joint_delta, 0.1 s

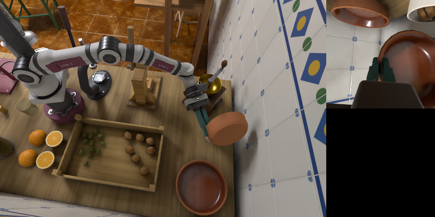R joints 4 71 51 -105 79 -86, 595 -266 165, 20 -93 -30, 98 22 -2, 6. Camera 395 -472 805, 7 45 -89, 99 -13 1

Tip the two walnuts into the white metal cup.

R500501500497501503494
